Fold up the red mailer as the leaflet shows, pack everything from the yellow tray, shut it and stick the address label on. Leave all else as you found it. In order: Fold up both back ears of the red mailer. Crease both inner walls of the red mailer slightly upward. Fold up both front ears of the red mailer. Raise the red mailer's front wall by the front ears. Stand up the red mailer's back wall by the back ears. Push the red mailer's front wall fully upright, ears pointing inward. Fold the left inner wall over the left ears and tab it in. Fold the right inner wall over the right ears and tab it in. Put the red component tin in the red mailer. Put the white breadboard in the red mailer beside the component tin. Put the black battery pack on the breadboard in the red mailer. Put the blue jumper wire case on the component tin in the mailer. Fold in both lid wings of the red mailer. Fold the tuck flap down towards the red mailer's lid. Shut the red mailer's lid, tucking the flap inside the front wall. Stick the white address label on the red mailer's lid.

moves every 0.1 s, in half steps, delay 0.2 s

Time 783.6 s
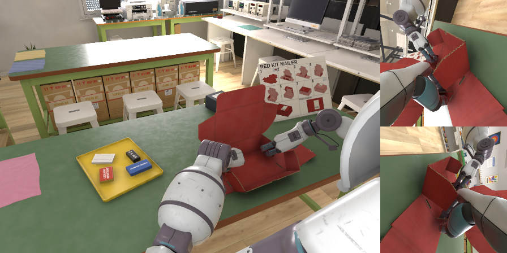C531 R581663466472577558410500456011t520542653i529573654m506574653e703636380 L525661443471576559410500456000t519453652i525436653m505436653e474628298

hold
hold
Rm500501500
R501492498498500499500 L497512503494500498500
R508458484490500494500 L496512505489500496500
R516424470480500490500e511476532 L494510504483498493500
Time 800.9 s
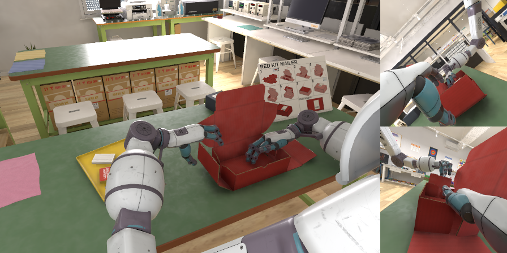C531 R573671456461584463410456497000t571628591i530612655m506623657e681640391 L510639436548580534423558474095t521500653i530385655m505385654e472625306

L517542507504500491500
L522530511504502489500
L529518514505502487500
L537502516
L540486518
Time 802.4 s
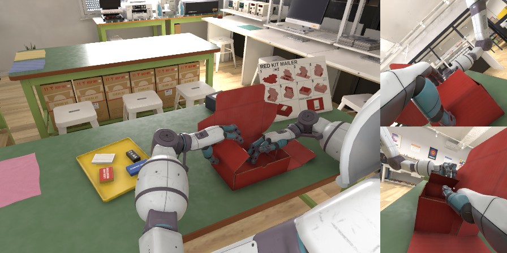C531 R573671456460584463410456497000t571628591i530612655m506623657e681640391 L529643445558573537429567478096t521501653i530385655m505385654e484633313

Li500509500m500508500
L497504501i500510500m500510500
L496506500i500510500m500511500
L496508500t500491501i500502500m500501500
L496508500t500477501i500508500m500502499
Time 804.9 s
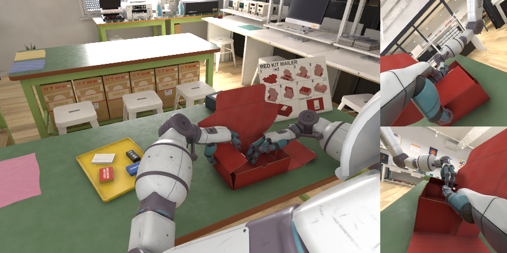C531 R573671456460584464410456497000t571628591i530612655m506622657e681640390 L528649445530591528414539467070t519491653i530399654m506403654e475625316

L506498502504502491500t500500501i500498500m500497500
L503498503504502489500t501502500i500493500m500492500
L501496503506502485500t502505501i500489501m500488501
L500494500508504480500t502509500i500487500m500486500
L497492497511504472500t502511500i500491500m500488500
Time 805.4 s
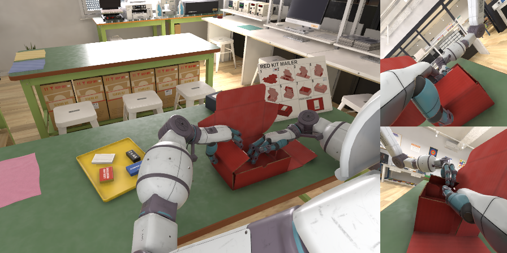C531 R573671456460584464410456497000t571628591i530612655m506622658e681640390 L530647446537588530416545469078t519495653i530395654m506399654e477627316

L493490497514504469500t502508500e527524487
L491490496515504467500t502504500
L489490496513506466500t501500500
L489494496512506468500t501497500
L492496499508502480500t501495501
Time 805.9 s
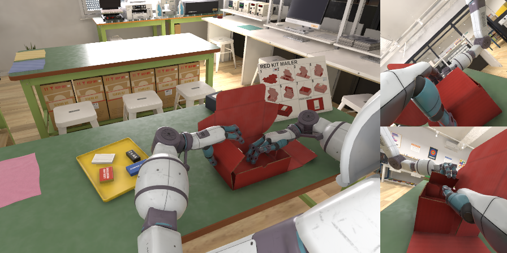C531 R573671456460584464410456497000t571628591i530612655m506622658e681640390 L529643445557573538429567478107t522510653i530382654m506382654e483632313

Lt500494501
L501502503501500498500t500494501
Lt500494501
Lt499494501
Li500502500m500501500
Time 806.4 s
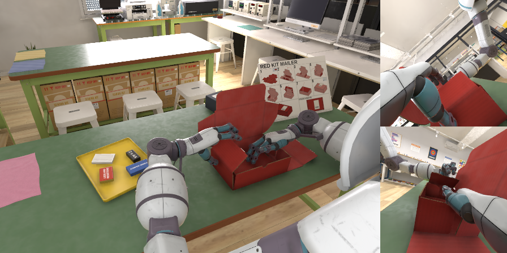C531 R573671456460584464410456497000t571628591i530612655m506622658e681640390 L528642444568561540440578484105t522507653i530382654m506382654e489636313

L500502500t499498500i500505500m500505500
L497504501i500508500m500508500
L497506501i500510500m500510500
L497508501i500511500m500511500
L497508501i500511500m500511500
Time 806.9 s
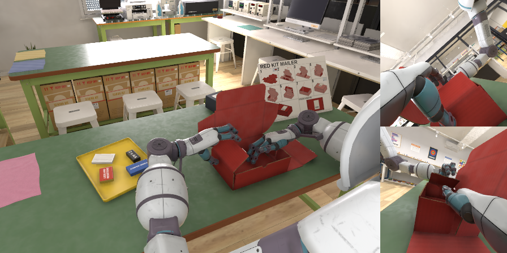C531 R573671456460584464410456497000t571628591i530612655m506622658e681640390 L528642444568561540440578484098t522505653i530387654m506387654e489636313

L496508500i499500500m500505500
L496508500i500497500m500504500
L496508500t500491501i500504500m499500500
L497506501
L497506501m500501500
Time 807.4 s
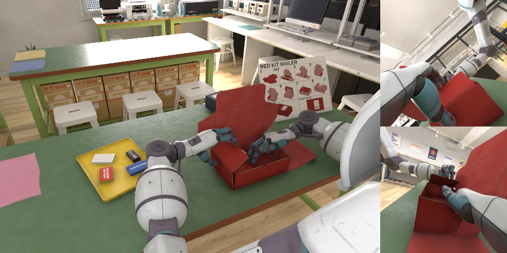C531 R573671456460584464410456497000t571628591i530612655m506622658e681640390 L527644444568561540440578484087t521504653i530395654m506399654e489636313

L497504501t500494501i500504500m500502500
Lt500493501i500505500m500503500
Lt500492501i500506500
Lt500491501i500506500
Li500507500
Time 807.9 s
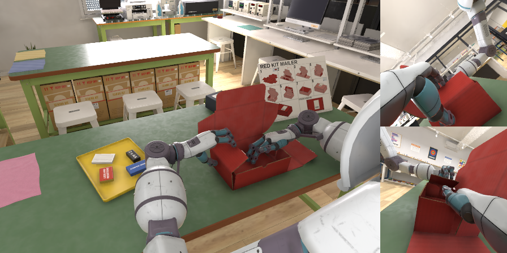C531 R573671456460584464410456497000t571628591i530612655m506622658e681640390 L526644443568561540440578484078t521499654i530400655m506401654e489636313

Lt502485500i500507499
Lt502482500
hold
Lt502484500
Lt502485500
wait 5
L499504502500502500500t500499500i499500500m500503500
L496508500m500505500
L493510502497500501500
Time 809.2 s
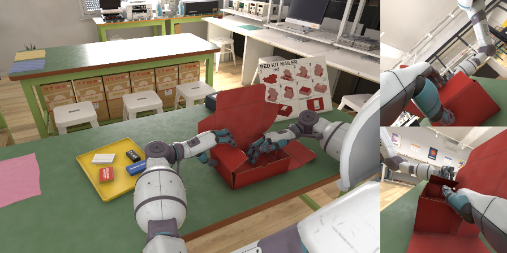C531 R573671456460584464410456497000t571628591i530612655m506622658e681640390 L526645443568561541439578484076t522497653i530399655m506401654e489636313

L493510502m500505500
L497508503499500504500t500498500m500499500
L499506502497498507500t500486500i500508499m500503499
L501504503496498509500t501474499i500516498m500507498
L502504501496498509500t501471498i500518498m500510498
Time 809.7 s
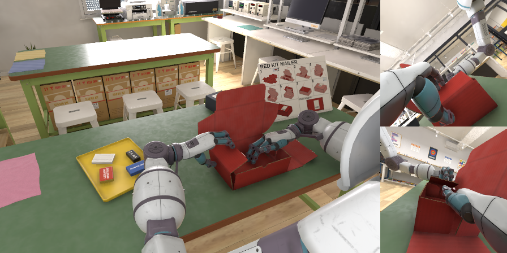C531 R573671456460584464410456497000t571628591i530612655m506622658e681640390 L525647443567563540438576484073t522496653i529398655m506405654e488635313

L504504501496500509500t501484499i500508499m500505500
L504504501495500507500t500489498i500509499m500510500
Lt500496499i500506500
L503502503499500502500t500499500i500504501m500507501
Lt500503500i500500501m500502501
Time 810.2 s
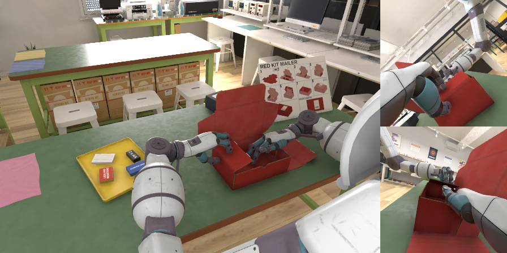C531 R573671456460584464410456497000t571628591i530612655m506622658e681640390 L525648443561570538432571480035t522471653i529415653m506415653e485634312

Lt500500501i500501500m500503500
Lt500498500i500502500m500503500
L505506504496498509500t500499500e484490496
L509512506489496523500m500502501
L512516507485494533500t500501500i501499500m500501500
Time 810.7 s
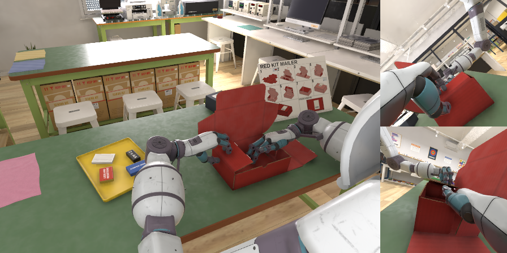C531 R573671456460584464410456497000t571628591i530612655m506622658e681640390 L525647443560570538431570480031t522472653i529419654m506422654e485634312

L514518508484494535500t500502501
L512518507484496535500
L512516507485496533500t500501500
L507512505491496524500i500499501
L503506503496498511500
